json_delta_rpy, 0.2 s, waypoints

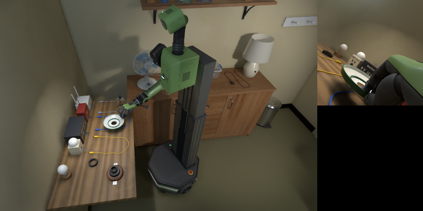R 371 -215 50, 64 7 -77, 76 9 64, 0, tips 15 44 122, 23 55 125, 6 56 125, -10 41 57. Base. Camera 637 799 1120, -36 -63 -68, -87 50 0

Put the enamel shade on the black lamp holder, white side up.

{"arm": {"position": {"x": -1.0, "y": -4.5, "z": 13.2}, "rotation": {"roll": 0.2, "pitch": -0.1, "yaw": -0.2}, "thumb": {"thumb_x": 9.0, "thumb_y": 45.0, "thumb_z": -34.0}, "index": {"index_x": -6.3, "index_y": -29.0, "index_z": -17.0}, "middle": {"middle_x": -2.0, "middle_y": -27.2, "middle_z": -19.2}, "ring": {"ring_x": 0.0, "ring_y": 0.5, "ring_z": -0.5}}}
